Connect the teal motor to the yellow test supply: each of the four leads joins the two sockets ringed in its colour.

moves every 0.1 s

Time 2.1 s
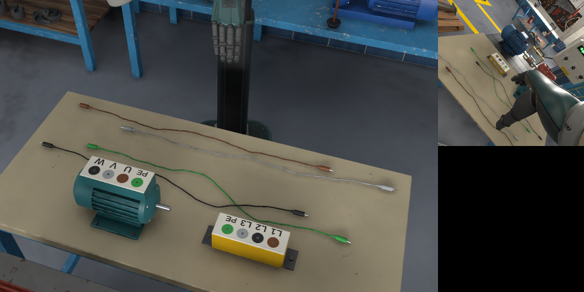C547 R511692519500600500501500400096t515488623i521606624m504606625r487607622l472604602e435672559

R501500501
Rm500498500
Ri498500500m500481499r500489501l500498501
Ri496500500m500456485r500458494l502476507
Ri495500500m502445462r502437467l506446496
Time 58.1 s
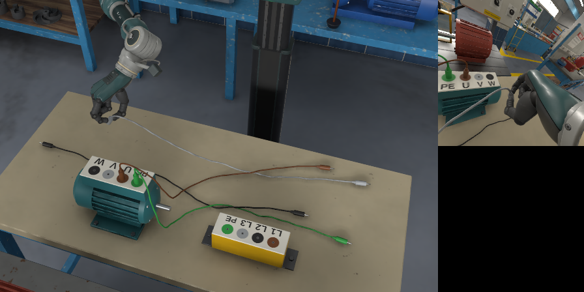C547 R431727481494596472416480449003t517534606i518558608m506545563r490543556l478542551e423688585

R501492472488508488500
R501497471488508488500
R501501469487509489500
R501502469487509489500
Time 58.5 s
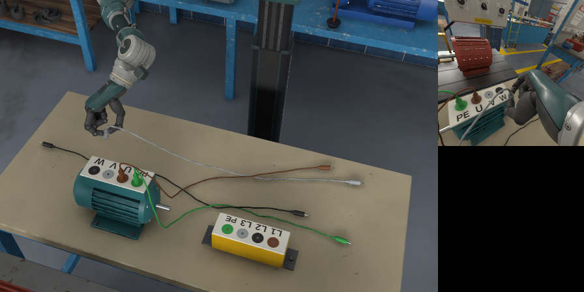C547 R431727468505589455408487463003t517534606i518558608m506545563r490543556l478542551e427693578

R502502470487508489500i502493496l500500499e510510483
R502502472488507490500
R502503474490506491500i501493496
R503505479493505493500
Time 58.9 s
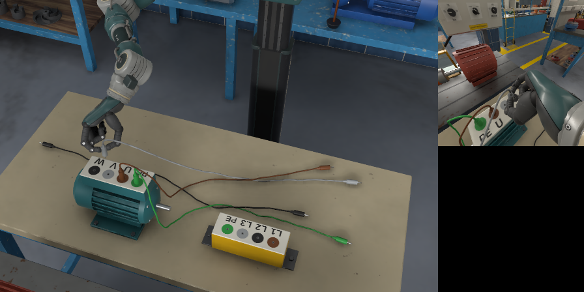C547 R431728455513580441403496474003t517534606i518558608m506545563r490543556l478542551e431697571

R503505485495504496500
R503504492
R502502496
hold
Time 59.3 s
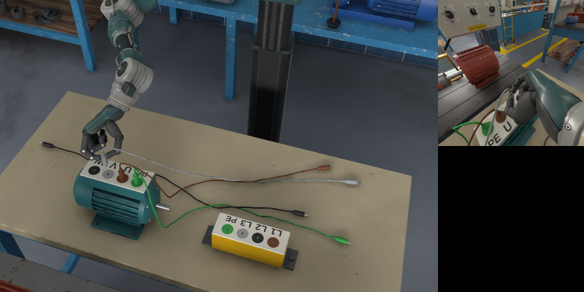C547 R432730451513578439403498477003t517534606i518558608m506545563r490543556l478542551e434700568

hold
R502499501
hold
hold
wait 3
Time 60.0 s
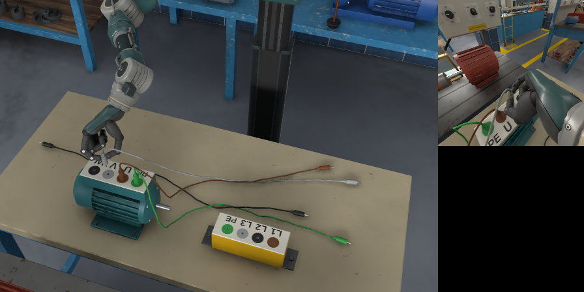C547 R432730451513578439403498477003t517534606i518558608m506545563r490543556l478542551e434700567

hold
R501501501
R501503501499500499500
R502506500
R502509500499500500500
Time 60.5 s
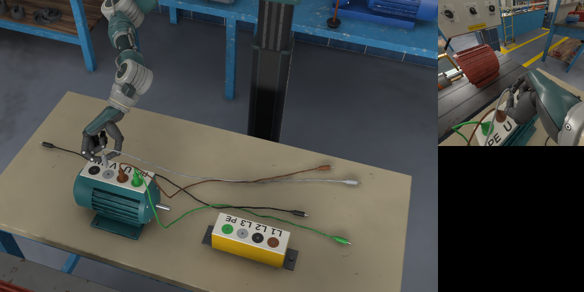C547 R432731451514577438403499477003t517534606i518558608m506545563r490543556l478542551e434701568

R502511500499500500500
R501511501
R501509501
R501507501
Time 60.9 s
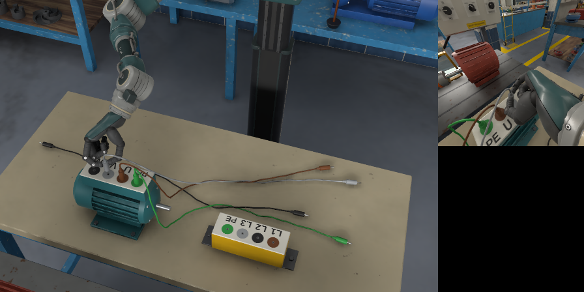C547 R432735451514577437403498477003t517534606i518558608m506545563r490543556l478542551e435703568

R501505501
R501503501
hold
hold
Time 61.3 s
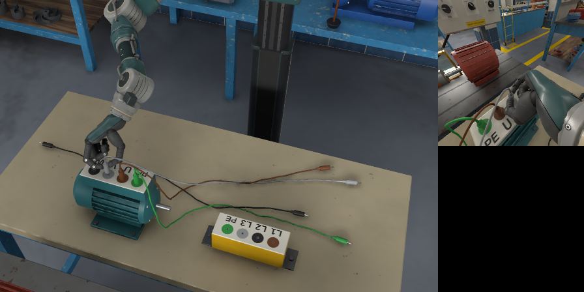C547 R432738451514577437403498477003t517534606i518558608m506545563r490543556l478542551e435703568

hold
hold
R502502501t500511495i502489494m500499500l501500501
R502504501t501517491i503484490
R502505501t502520488i504481487
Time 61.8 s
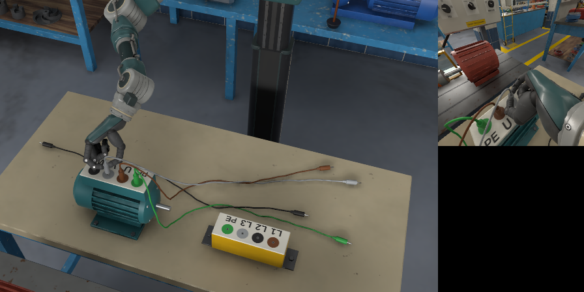C547 R432738451514577437403498477002t517534606i518558608m506545563r490543556l478542551e436704568

R501506501t503522486i505479485
R501507501t503524484i504477483
R501505501
R502502501
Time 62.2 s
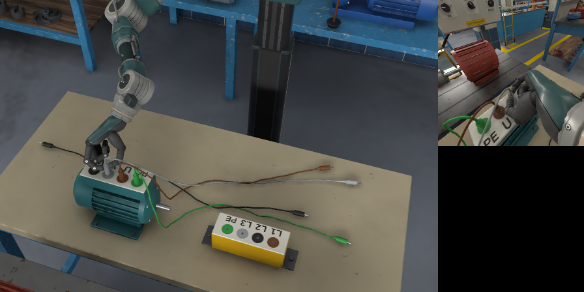C547 R432739451514576437403498477002t518534606i519558608m506545563r490543556l478542551e436704568

R502500500t502519489i503482488e498497499
R502499500t501507497i501493497
Rt500499500i499500500
R501499501t500498500i499501500
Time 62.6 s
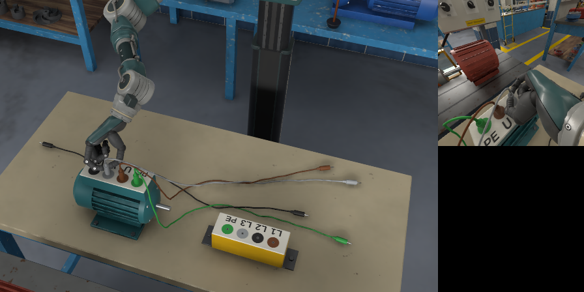C547 R432739451514577437403499477002t517534606i519559609m506545563r490543556l478542551e435703568

Rt500497501i500502500
Rt500497501i500503500
Rt500498500
Rt500500499i500502499m500499503r500499502l500499502
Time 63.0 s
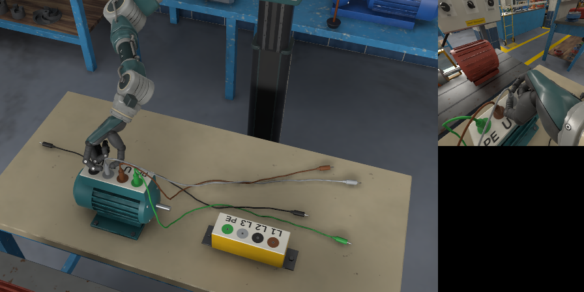C547 R432739451514577437403499477008t517530607i518562609m506544563r490543556l478542551e435703568

R502498501t500499499i499503499m500500506r500498504l501498503
R502494500t500497500i499504500m500500506r500498507l501497504
R501489500i499503500m500500506l500499505
R501488500m500499505r500500503
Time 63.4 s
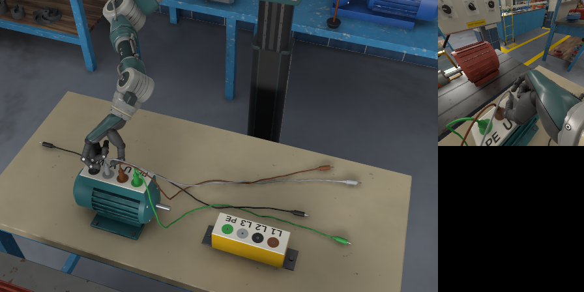C547 R432737450514577437403498477011t517528606i517566608m506544570r490541563l479539556e435703568

R501490501r500500502l500501503
R502494501m500500502r500500502l501500502
hold
R502499500r500499501
Rt500503500i500497500m500500501
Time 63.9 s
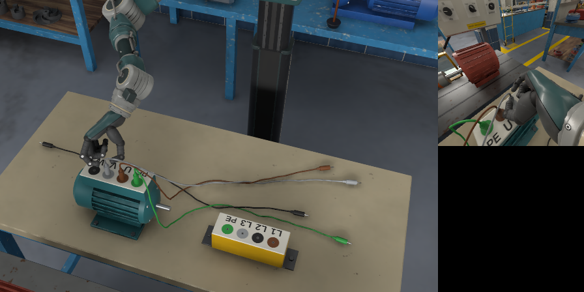C547 R432734451514577437403498477012t517528606i517566608m506543574r490541565l479539559e435702568

Rt500505500i501495500
Ri501495500
Rt500503500i501495500
Ri500496500
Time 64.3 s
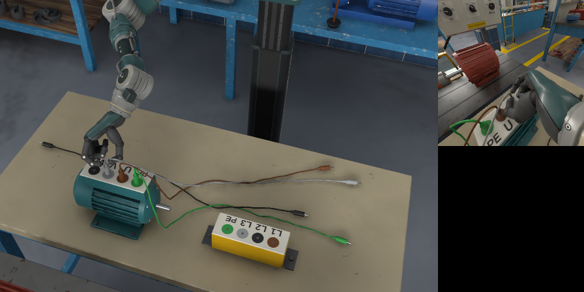C547 R432734450514577437403498477004t517532607i518561608m506543574r490540566l479539559e435702568

Rt500502500
Rt500502500
Rt500499500
Rt501502498i501496498m500500499r500500499l500500499
Rt500501500i500499500m499500500r500500501l500500501
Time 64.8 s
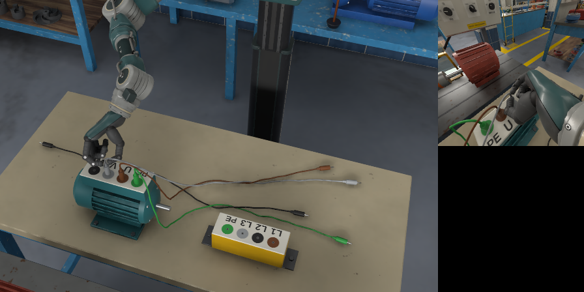C547 R432734450514577437403498477001t518534606i518557608m506543574r490540565l479539559e435702568

Rt500502499i500498499r500501500l501500500
R501503501t501506498i501495498m500500497r500501498l500500498
R501507501t500501500i500501500m500501500r500500501l500499500
R502509502m500500501r500500501l500500501
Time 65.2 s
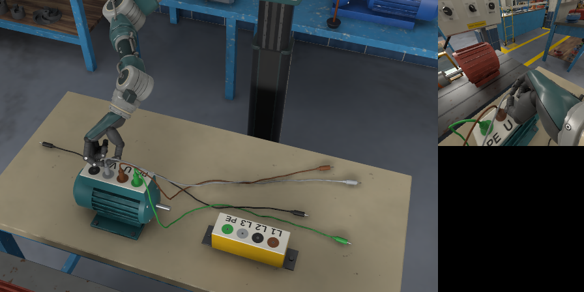C547 R432735450514577437403498477000t518536606i519556607m506543572r490540565l479539558e435702568

R502510502t499500501i499503501m500500502
R501511502
R500513501t498499502i499502502
R501515501t499499501i500500501
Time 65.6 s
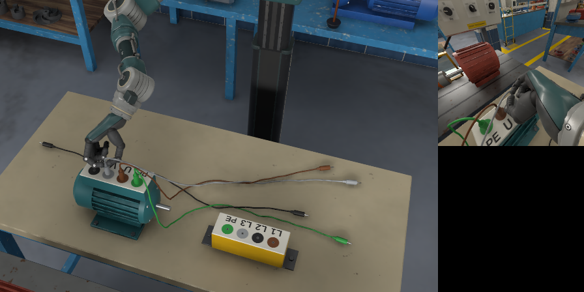C547 R432737451514576437403498477000t519537605i519557607m506543574r490540566l479539560e435703568

R501515501t499502499i501497499m500500498r500500498l500500498
R501514502t499505498i501495498m500500497r500500497l501500497
R501515502t499506498i501494498m500500497r500500497
R501515502t499508498i501493498m500500497r500500497l501501497
